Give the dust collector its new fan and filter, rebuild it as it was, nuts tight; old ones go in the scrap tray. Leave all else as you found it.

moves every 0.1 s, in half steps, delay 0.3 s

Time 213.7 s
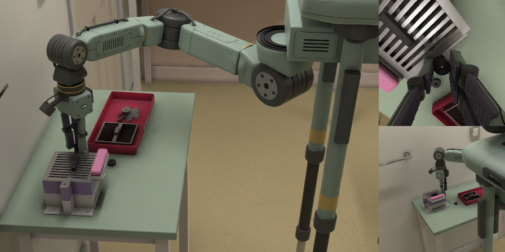C533 R433714558500600500430500571021e489670627

R500500498500594500500e500494500
R500500498500618500500e500484498
R500500498500618500500
R500500498500622500500e502490501
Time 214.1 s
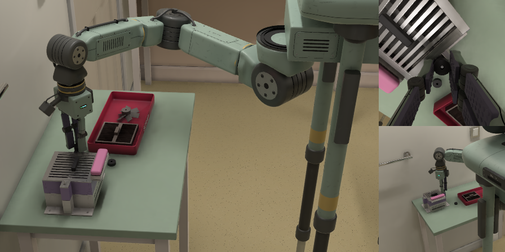C533 R433714558500600500438500579020e489670627

R498500499500620500500
R498500499500620498500e502488501
R498500499500620498500
R498500500500618500500e502484500
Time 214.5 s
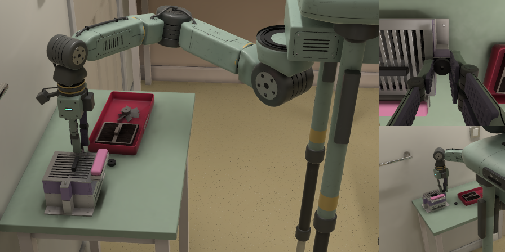C533 R433714558500600500518500598020e490668627

R498500500500620500500
R498500500500622500500e505484503
R498500500500620500500
R498498500500620500500e502484500
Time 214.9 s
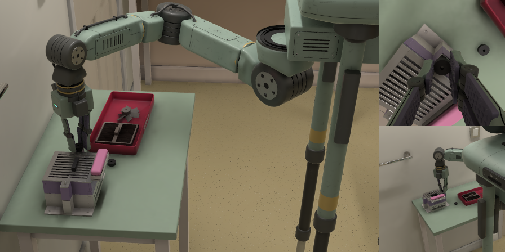C533 R433714558500600500585500553020e490665627

R498498500500616500500
R498498500500590500500e501482498
R500500500500478500500
hold
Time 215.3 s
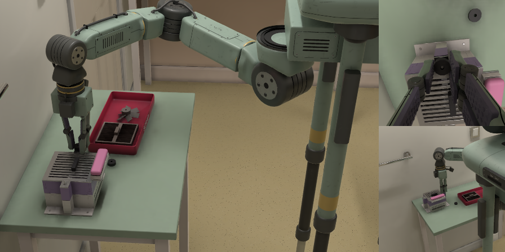C533 R433714558500600500596500471020e490663627

hold
hold
hold
hold
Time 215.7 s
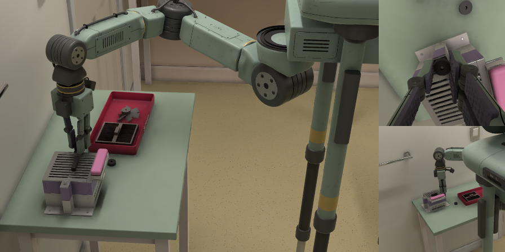C533 R433714558500600500591500459020e490662627

R500500500500526500500
R500500500500552500500e502492501
R500500500500566500500
R500500500500568500500e502486500
R500500498500570500500
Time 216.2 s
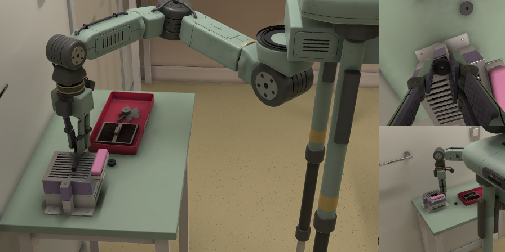C533 R433714558500600500587500450020e491662627

R500500498500566500500
R498500499500544500500
hold
hold
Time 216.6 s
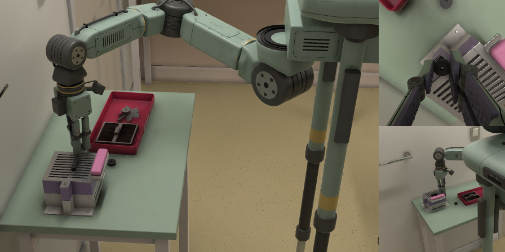C533 R433714558500600500555500417020e491660627

hold
hold
hold
hold
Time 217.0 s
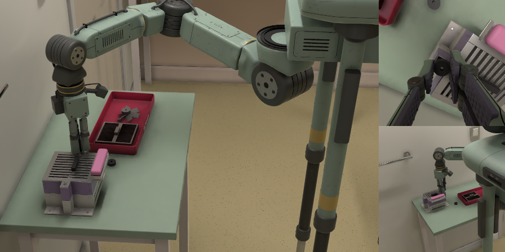C533 R433714558501600500544500410020e491660627

hold
hold
R500500500500500500500
hold
hold
hold
R500500500500500500512
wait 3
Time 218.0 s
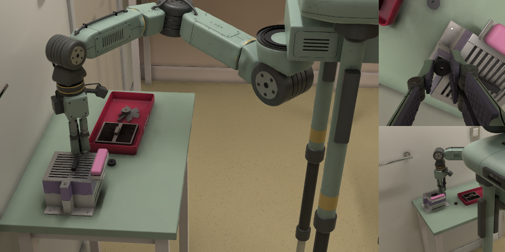C533 R433714558501600500544500410020e491660627

hold
R498496500
R498488499500500502500
R500476498
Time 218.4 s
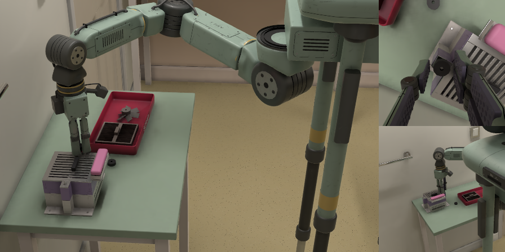C533 R433714558501600500544500410032e491660627

R507468502500494500500
R520472514500482500500
R538490528500462500504
R560522545500436500500e552520553
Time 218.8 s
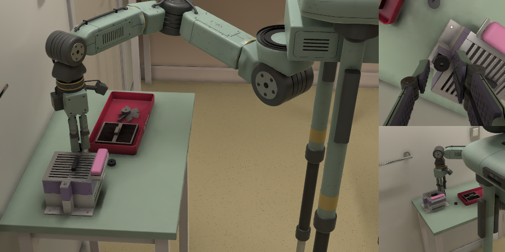C533 R433711558500600500544500410032e491659627

R570556551500426500500e562538561
R563584546500434498500e559552556
R542590531500454498500
R525578517500474498500
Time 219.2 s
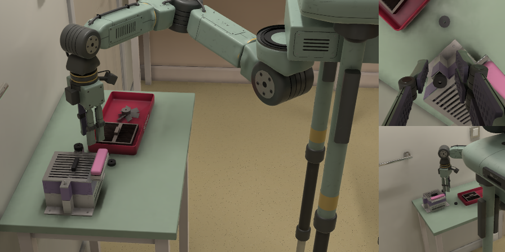C533 R443712565499600500571501429036e497660633

R510550506
R502522501
hold
R500500500
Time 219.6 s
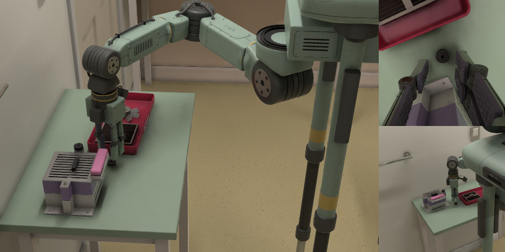C533 R450728570500600499588500452036e506670641

hold
R498504500
R498512500
R500520500
R502524500
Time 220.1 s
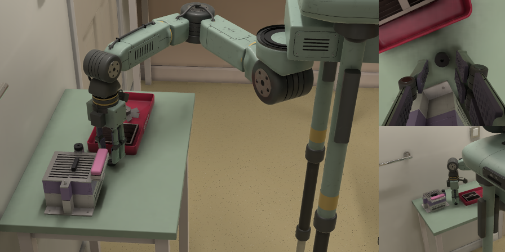C533 R450730570500600500588500452036e506672642

R500522500502500501500
R500518500
R500510500500500500479
hold
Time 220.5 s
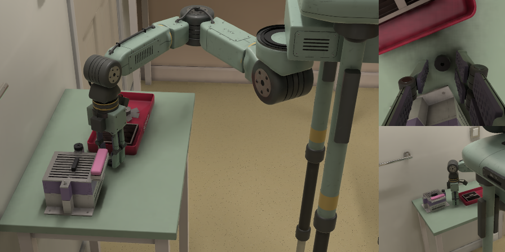C533 R450734570500600500588500452036e506674642

hold
hold
hold
hold
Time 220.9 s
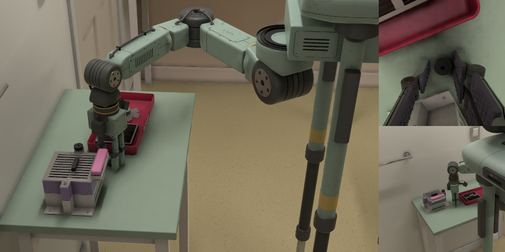C533 R450736570500600500588500452028e506675642

hold
R500500500500500500494
R500496500
R500488500
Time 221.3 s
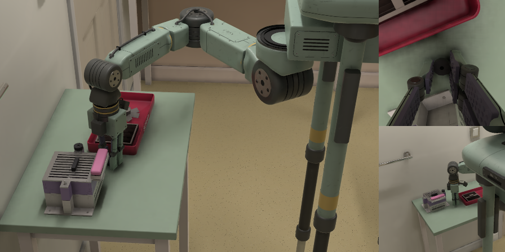C533 R450736570500600500588500452021e506675642

R500468498500490500500
R499438496500464500500e497460497
R495408489500436500500
R489390472500408500500
R482394451502390500500e454458462
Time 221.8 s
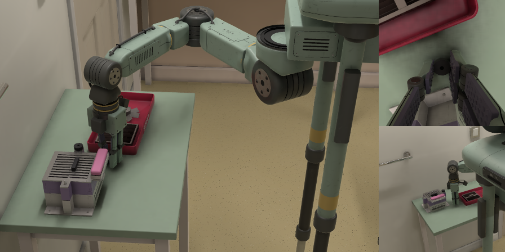C533 R450733570500600500589500454020e506674642

R473422430502378500500e435468444
R465454416500376498500e431476436
R464482410500376498500e436472431
R461490407500374500500e437482427
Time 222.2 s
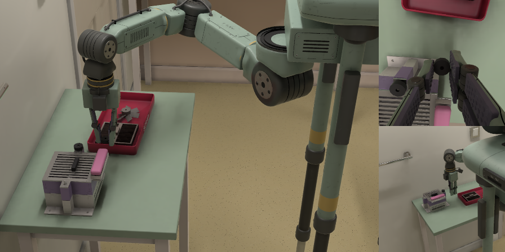C533 R448712565499600500599501511020e501664637

R463494408500376502500e438502424
R463496408499376502500e442510422
R463500408498376500500e448512420
R466508418498386500500e455516425
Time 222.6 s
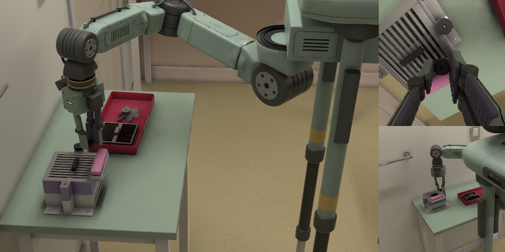C533 R441706547501600501554499584020e487659623

R474524436500406500500e467520442
R482532459499436502500e482522467
R492526483499468502500e493514489
R497514497
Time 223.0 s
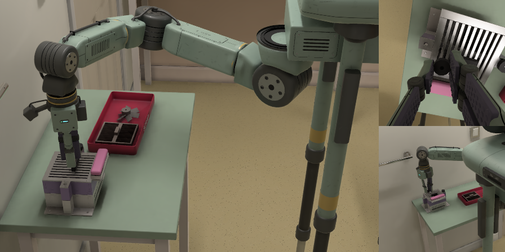C533 R434706529501600500472500596020e476661606

hold
hold
hold
R500500502500464500500
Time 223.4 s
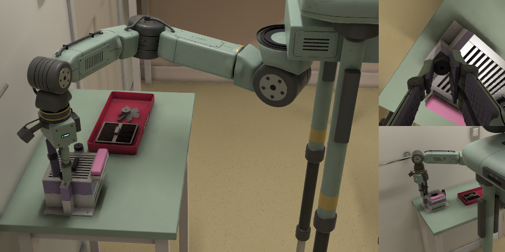C533 R431710523500600500445500583020e474664602

R500502502500432500500
R499506502500444500500
R500506502
R500508500
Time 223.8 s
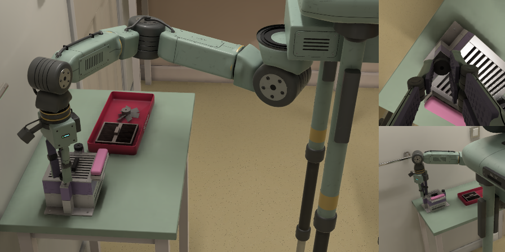C533 R431711524500600500438500579020e474665602

R500510500500500500500e500500500
R500512500e500498500
R500510500
R500506500
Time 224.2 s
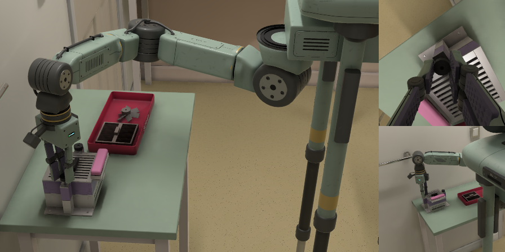C533 R431712524500600500421500561020e473667602

hold
hold
hold
R500504502500508500490
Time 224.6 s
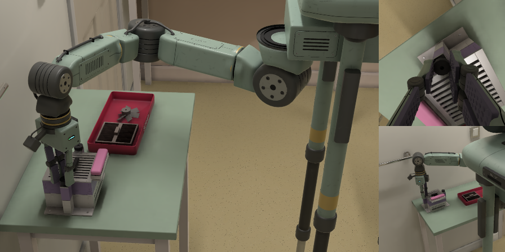C533 R431714524500600500421500561020e474667602

R500504502500548500500
R500504500500594500500e500496498
R502504500500618500500
R502504500500622500500e500490498
R500504500500624498500
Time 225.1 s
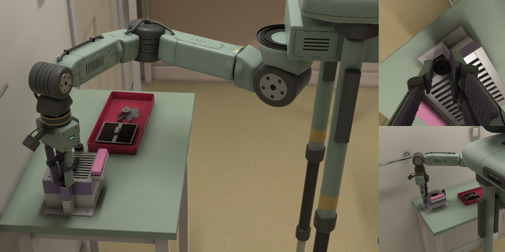C533 R431714524499600500429500570020e474667603

R500504500500626498500e502486501
R500504500500624498500
R500504500500628500500e502488501
R500504500500626500500
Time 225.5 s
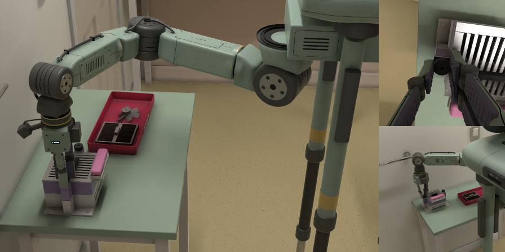C533 R431714524499600500506500600020e474665603

R500504500500626500500e502488501
R500504500498624500500
R500504500498626500500e502486501
R500502500498626500500
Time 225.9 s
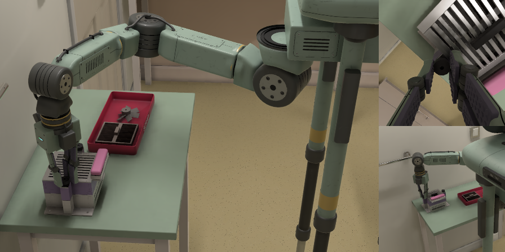C533 R431714523500600500581500559020e474663602

R500502500500626500500e505482503
R500502500500624500500
R500502500500624500500e505484503
R500502500500624500500
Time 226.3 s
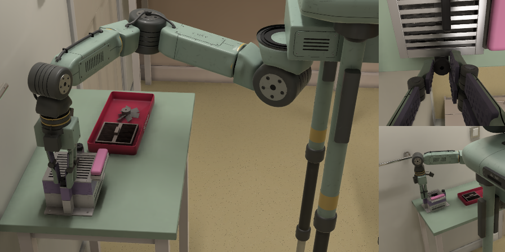C533 R431714523500600500594500466020e474659602

R500502500500624500500e504480501
R500502500500624500500
R500502500500626500500e507478502
R500502500500624500500
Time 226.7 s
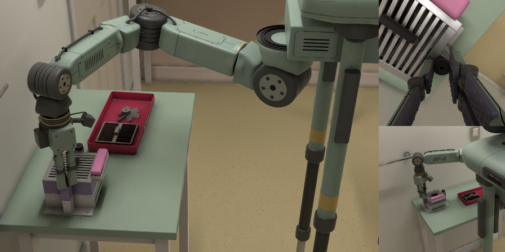C533 R431714524500600500544500410020e475657602

R500502502500624500500e506476499
R500502500500622500500
R500502500500624500500e505476497
R500502500500624500500
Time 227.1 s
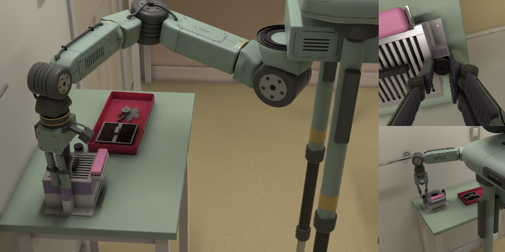C533 R431714524500600500458500409020e476653602

R500502500500614500511e507472496
R500502500500580500500
R500502500500544500500
R502500500500516500500
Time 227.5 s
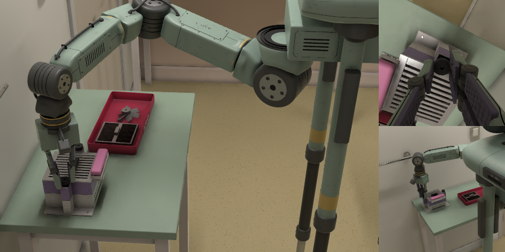C533 R431714524500600500404500474020e477649602

hold
hold
hold
hold
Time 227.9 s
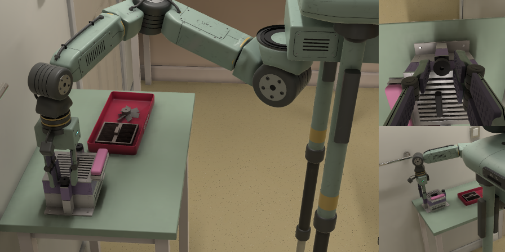C533 R431714524500600500401500513031e478646601

hold
R500500500500452500500
R500500500500404500500e495520503
R498500500500380500500
R498500500500378500500e494522501
R500500500500378500500
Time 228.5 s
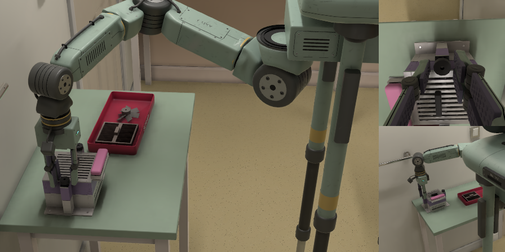C533 R431714524500600500400500501031e477647601

R500500500500376502500e494520499
R500500500500374500500
R500500500500374500500e496518501
R500500498500378500500
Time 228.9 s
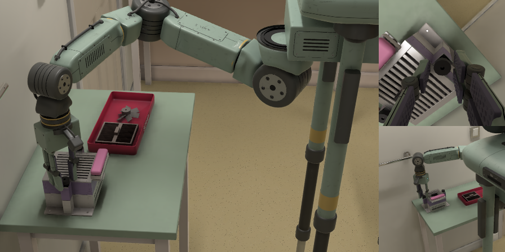C533 R431714524500600500442500419031e476653603

R500500498500376502500e495516497
R500500498500378502500
R502502500502374500500e498512500
R500502500502374500500
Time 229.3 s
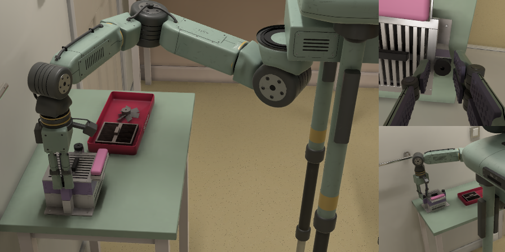C533 R431714524500600500516500401031e475656603

R500500500500374500500e498512500
R500500500500378500500
R500500500500378500500e498510499
R502500500500378500500
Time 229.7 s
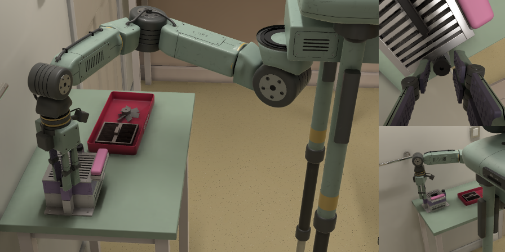C533 R431714524500600500586500449031e474659602

R502500500500376500500e498512499
R500500500500376500500
R500500500500376500500e497510497
R500500500500376500500
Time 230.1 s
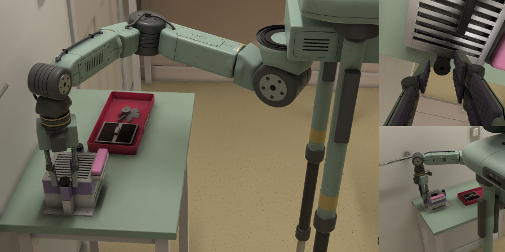C533 R431714523500600500595500532031e474662603

R500500500500376502500e500504502
R500500500500378500500
R500500502500378500500e500504502
R502500501500376500500
